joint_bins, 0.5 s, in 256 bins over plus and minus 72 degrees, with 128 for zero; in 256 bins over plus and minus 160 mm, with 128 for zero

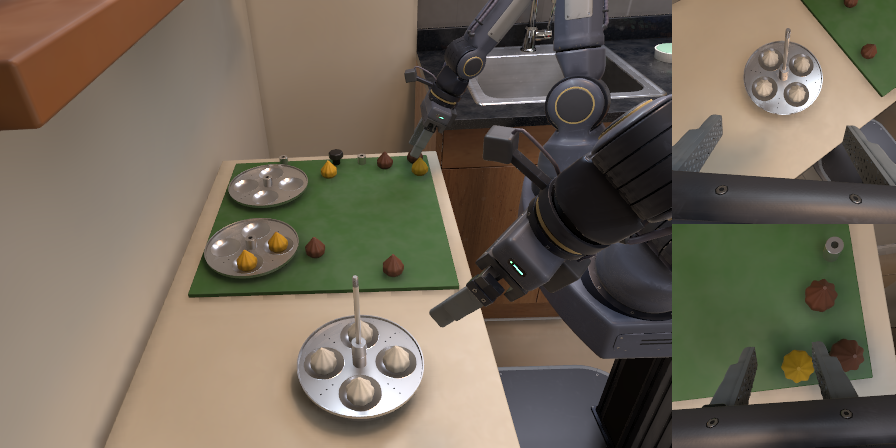R joints 28 3 6 136 -47 12 21, 364 -316 90, 44 -2 -90, -6 -100 -1, 49. L joints 20 -7 -12 102 17 66 -82, 381 369 283, 44 -36 -82, -64 -77 0, 110. Torso joints 535. Base. Camera 496 783 659, 5 -81 -58, -100 -2 -6

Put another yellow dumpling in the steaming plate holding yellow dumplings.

134 125 127 130 146 126 106 115 128 128 128 128 128 128 128 255 128 128 128 128
